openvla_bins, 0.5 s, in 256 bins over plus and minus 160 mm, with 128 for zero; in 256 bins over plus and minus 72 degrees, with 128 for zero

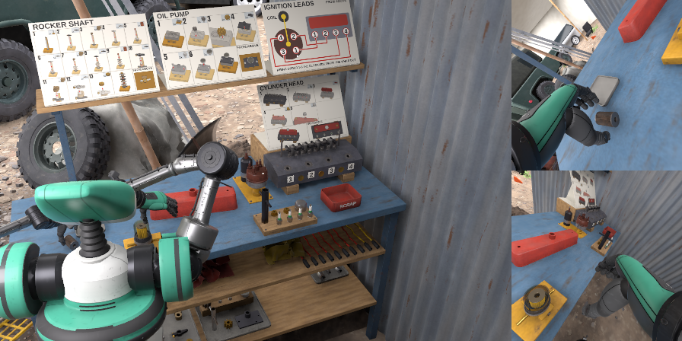R -327 147 1639, -1 68 73, 84 -39 38, 76, tips 15 1 125, 21 92 125, 4 93 125, -13 92 121, -27 92 108. L -686 234 1795, -6 75 66, -21 64 -74, 63, tips 15 -8 125, 21 -86 125, 4 -86 125, -13 -86 122, -27 -87 110. Base. Camera 1186, 0 -86 -51

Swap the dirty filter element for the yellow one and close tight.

142 125 110 134 111 114 202 128 128 128 128 128 128 128 128 128 128 128 128 128 128 128 129 130 130 127 143 152 168 128 128 128 128 128 128 128 128 128 128 128 128 128 128 128 128 128 128
